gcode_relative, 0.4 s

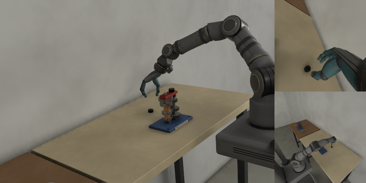R 606 16 87, -1 1 -100, 80 61 0, 39, tips 13 14 104, 20 65 105, 5 65 106. Base. Camera -443 1202 624, 66 -69 -31, -74 -66 -11

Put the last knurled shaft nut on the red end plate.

G91 G1 X2.9 Y3.0 Z-16.0 A0.0 B0.0 C0.0 S38.9
